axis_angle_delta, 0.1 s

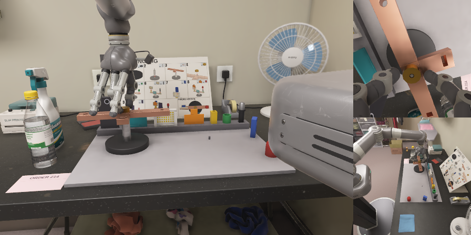R 684 213 152, -1 1 -100, -76 65 2, 40, tips 0 -33 176, 30 117 163, 0 30 178, -30 117 163. Camera -33 357 330, 87 -39 -30, -42 -91 -2

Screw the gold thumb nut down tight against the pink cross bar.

position: 0.0 0.0 0.0; rotation: 0.00 0.00 1.00 13.9; gripper: 4.0; thumb: 0.0 0.0 0.0; index: 0.0 0.7 -0.6; middle: 0.0 0.0 0.0; ring: 0.0 0.7 -0.5
